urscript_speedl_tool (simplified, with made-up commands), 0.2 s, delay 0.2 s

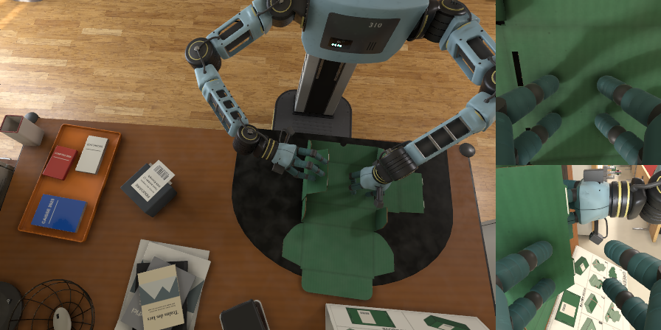R 183 840 290, 92 22 -33, 21 -98 -8, 41, tips 19 -28 131, 19 29 131, -19 29 131, -19 -29 131. L 345 957 270, -9 100 0, -99 -9 13, 30, tips 19 23 131, 19 -23 131, -19 -23 131, -19 23 131. Base. Camera 980, -2 94 34, 100 2 0

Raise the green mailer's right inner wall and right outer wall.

right: speedl(in_tool([-0.008, 0.012, -0.044, -0.08, 0.00, -0.01]), a=5)
right: rq_move(161)
right: set_thumb([0.000, 0.000, 0.000])
right: set_index([0.000, 0.000, 0.000])
right: set_middle([0.000, 0.000, 0.000])
right: set_ring([0.000, 0.000, 0.000])
left: speedl(in_tool([-0.001, 0.001, -0.021, 0.00, 0.00, 0.00]), a=5)
left: rq_move(186)
left: set_thumb([0.000, 0.000, 0.000])
left: set_index([0.000, 0.000, 0.000])
left: set_middle([0.000, 0.000, 0.000])
left: set_ring([0.000, 0.000, 0.000])
set_base([0.000, 0.000, 0.00])
